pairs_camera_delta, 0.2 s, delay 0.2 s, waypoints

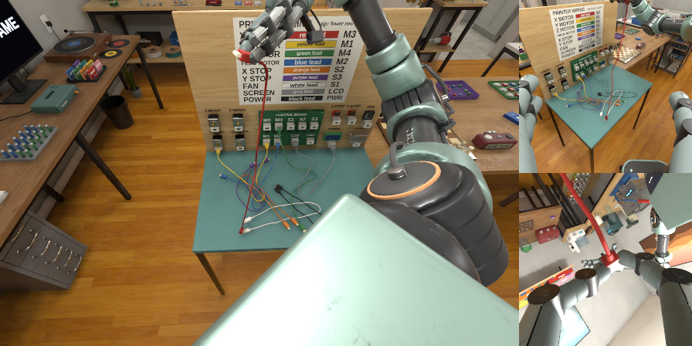R -18 -183 336, -60 78 -16, 54 24 -81, 20, tips 0 -4 142, 12 19 148, -12 47 149. L -352 30 220, 70 -33 63, 68 57 -46, 126, tips 0 75 145, 12 -74 147, -12 -74 147. Base. Camera 809, 0 -62 -78

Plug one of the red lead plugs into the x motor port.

R: position x=+0 y=+0 z=+0 grip=-15 thumb thumb_x=+0 thumb_y=+19 thumb_z=-12 index index_x=+0 index_y=-33 index_z=-16 | L: position x=+0 y=+0 z=+1 | base forward=+0 left=+0 turn_left=+0.0
